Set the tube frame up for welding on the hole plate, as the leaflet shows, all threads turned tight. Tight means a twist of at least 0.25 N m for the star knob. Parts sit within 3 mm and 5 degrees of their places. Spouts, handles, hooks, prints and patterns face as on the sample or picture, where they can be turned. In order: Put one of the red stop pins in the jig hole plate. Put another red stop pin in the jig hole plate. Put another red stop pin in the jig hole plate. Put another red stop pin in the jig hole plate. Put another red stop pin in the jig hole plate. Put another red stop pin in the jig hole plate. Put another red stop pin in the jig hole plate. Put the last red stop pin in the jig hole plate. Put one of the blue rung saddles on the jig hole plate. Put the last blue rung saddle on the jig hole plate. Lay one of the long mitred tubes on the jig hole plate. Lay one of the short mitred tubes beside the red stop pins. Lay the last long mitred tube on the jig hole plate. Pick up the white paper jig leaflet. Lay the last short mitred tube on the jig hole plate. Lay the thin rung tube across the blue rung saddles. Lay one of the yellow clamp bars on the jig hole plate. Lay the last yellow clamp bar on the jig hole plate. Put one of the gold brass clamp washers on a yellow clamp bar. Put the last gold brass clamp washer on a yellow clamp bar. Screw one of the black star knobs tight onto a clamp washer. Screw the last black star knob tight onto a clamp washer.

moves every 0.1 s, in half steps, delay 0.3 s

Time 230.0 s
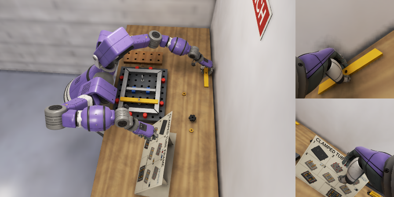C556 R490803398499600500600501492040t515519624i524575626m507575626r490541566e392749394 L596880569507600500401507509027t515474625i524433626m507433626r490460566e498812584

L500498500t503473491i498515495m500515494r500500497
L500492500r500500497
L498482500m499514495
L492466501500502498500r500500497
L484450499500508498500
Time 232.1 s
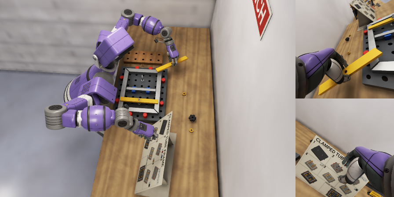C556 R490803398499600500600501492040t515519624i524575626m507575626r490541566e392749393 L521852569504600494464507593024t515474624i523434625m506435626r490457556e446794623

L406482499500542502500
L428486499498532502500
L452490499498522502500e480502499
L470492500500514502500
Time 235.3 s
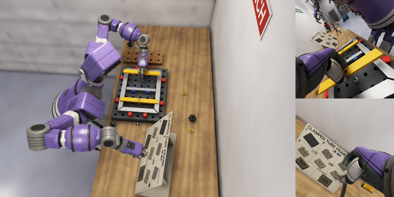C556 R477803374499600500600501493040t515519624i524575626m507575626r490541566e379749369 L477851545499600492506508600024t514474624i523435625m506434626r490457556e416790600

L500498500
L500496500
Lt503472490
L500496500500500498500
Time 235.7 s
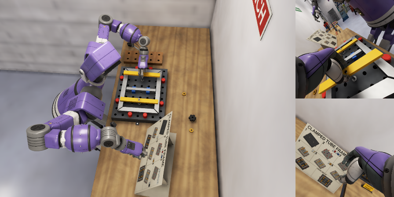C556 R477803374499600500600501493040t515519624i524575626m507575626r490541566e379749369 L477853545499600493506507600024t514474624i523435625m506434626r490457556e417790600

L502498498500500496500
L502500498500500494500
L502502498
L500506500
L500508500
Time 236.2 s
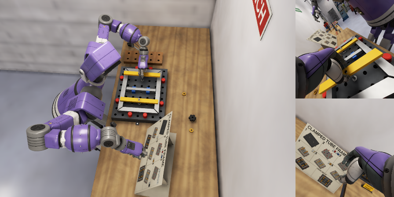C556 R477803374499600500600501493040t515519624i524575626m507575626r490541566e379749369 L477854545502600493507507600024t514474624i523435625m506434626r490457556e416790600

L500508500
L500508498
L498508498
L498508500
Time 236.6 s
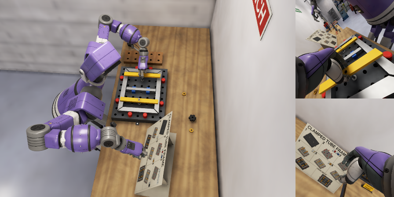C556 R477803374499600500600501493040t515519624i524575626m507575626r490541566e379749369 L477856545502600493507507600024t514474624i523435625m506434626r490457556e417790600

L500508500
L500508500
L500506500
L500506500
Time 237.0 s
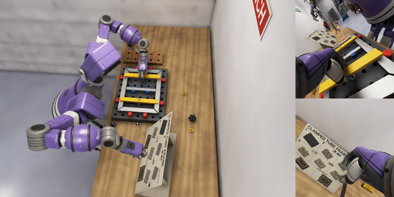C556 R477803374499600500600501493040t515519624i524575626m507575626r490541566e379749369 L477859544502600493507507600024t514474624i523435625m506434626r490457556e417790600

L500508500
L500508500
L500508500
L498506500
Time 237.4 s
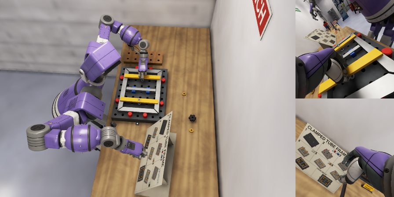C556 R477803374499600500600501493040t515519624i524575626m507575626r490541566e379749369 L477861544502600493507507600024t514474624i523435625m506434626r490457556e418790600

L498504500
hold
hold
L500498500t503476492i499512496m500511495
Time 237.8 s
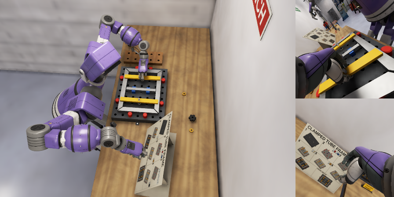C556 R477803374499600500600501493040t515519624i524575626m507575626r490541566e379749369 L477862544502600493507507600024t514473624i523434625m506434626r490457556e419791600

L500500500t501490498i499505499m500505499
L500496500t500501500i500499500m499500500
L500488500t500501500m500499500
L500484500t500501500i500499500m500499500
L500482500t500502500i500498500m500498500
Lt500504500i500495500m500495500r500501502
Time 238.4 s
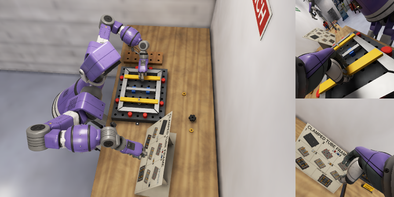C556 R477803374499600500600501493040t515519624i524575626m507575626r490541566e379749369 L477861544503600493507507600027t514475625i523433626m505433626r490457556e418790600

Lt500507500i500492500m500492499r500502506
Lt501505500r500503507
Lr500502506
Lr500500504
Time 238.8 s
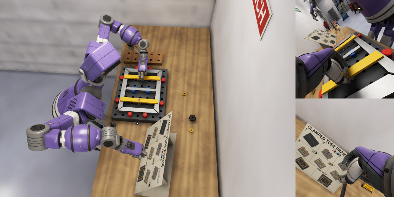C556 R477803374499600500600501493040t515519624i524575626m507575626r490541566e379749369 L477859544502600493507507600036t514479625i523428626m506428626r490458558e418790600

Lt500504501i499495501m500504498
Lt500513501i497486501m499520487
Lt500522500i495479500m499527471r500500501
Lt500525498i494476497m501525456
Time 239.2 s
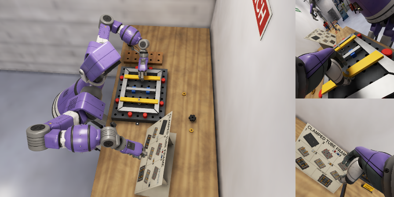C556 R477803374499600500600501493040t515519624i524575626m507575626r490541566e379749369 L477859544502600493507507600043t515483625i523423626m506425625r490459565e418790600

Lt500518497i494484497m501513468
Lm501504481
Lm500500492r500500501
Lm500500496
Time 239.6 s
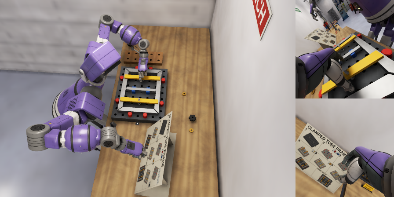C556 R477803374499600500600501493040t515519624i524575626m507575626r490541566e379749369 L477859544502600493507507600067t515509624i517397624m506456582r490459565e418790600

hold
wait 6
L506498500t500496501i500501500
L514498497t500488502i500506502
L527498492t500485500i500511501
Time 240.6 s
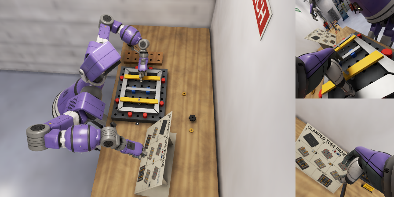C556 R477803374499600500600501493040t515519624i524575626m507575626r490541566e379749369 L477859544502600493507507600071t515512623i515395624m506457575r490459566e418790600

L539496487t500486496i500515498
L555494482502500502500t500488489i500511496
L569492477t501488484i500510489
L582492474502500500500t501490487i501511485
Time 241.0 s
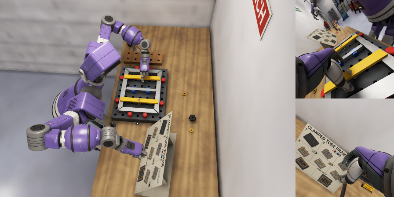C556 R477803374499600500600501493040t515519624i524575626m507575626r490541566e379749369 L484858543502600493507507600046t515495622i515410624m506457575r490459566e423792600

L592492471502500500500i502511487
L600494469504496500500t500497497i501505493
L598496469504488500500t500497499i500502498e588512468
L598506469502480500500t500498499i500501499
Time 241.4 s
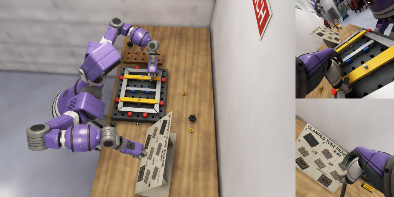C556 R477803374499600500600501493040t515519624i524575626m507575626r490541566e379749369 L501857537501600495507505600027t516483607i516424608m506457575r490459566e439797597

L598520469502472500500t501496499i501505499m500500498r500500498
L596534469504468500500t501500500i500501500m500500499r500501500
L598538469504466500500t500496500i500504500m500500498r500500499
L598544469502468500500t500500501i500499501m500500501r500500501
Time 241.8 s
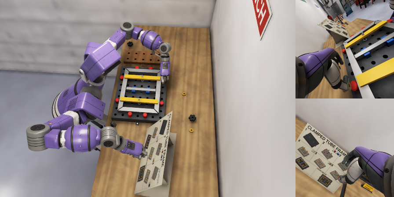C556 R477803374499600500600501493040t515519624i524575626m507575626r490541566e379749369 L521859531501600497491503600022t516479606i517427607m506457574r490459565e456800590

L594548471502468500500e562520447
L584552474502470500500e558518446
L575552479502474500500t500501500
L557550484502480500500
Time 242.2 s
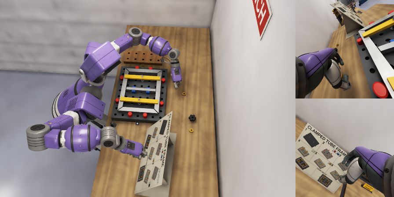C556 R477803374499600500600501493040t515519624i524575626m507575626r490541566e379749369 L541868525500600499470501595022t517479607i517427608m506457574r490460566e469805580

L539544489502486498500
L522536494
L510524497500496498500
L502512500
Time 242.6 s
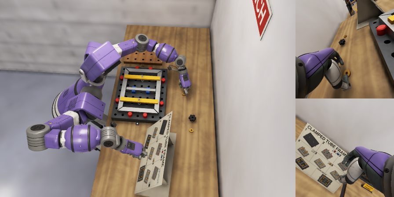C556 R477803374499600500600501493040t515519624i524575626m507575626r490541566e379749369 L552877521500600500458500591023t517479607i517427608m506457574r490460566e478809570

hold
hold
hold
hold
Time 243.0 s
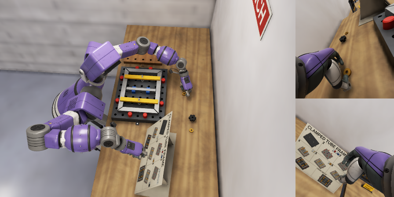C556 R477803374499600500600501493040t515519624i524575626m507575626r490541566e379749369 L552879521500600500457500590023t517480607i517427608m506457574r490460566e478811568

L500504500
L502508500
L502510500
L500512500
L500512500
L500512500502500500500
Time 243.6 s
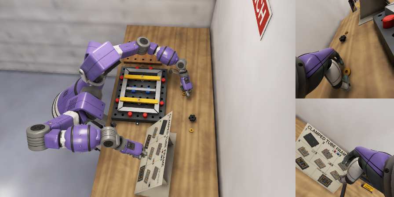C556 R477803374499600500600501493040t515519624i524575626m507575626r490541566e379749369 L553881521500600500457500590023t517480607i517427608m506457574r490460566e479812568

L500512500
L500512500
L500512500
L500512500
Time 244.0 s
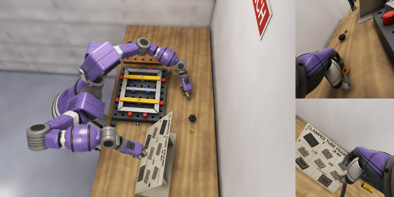C556 R477803374499600500600501493040t515519624i524575626m507575626r490541566e379749369 L552883521500600500457500590023t517480607i517427608m506457574r490460566e479813567

L500510500
hold
L500500502
Li499499501
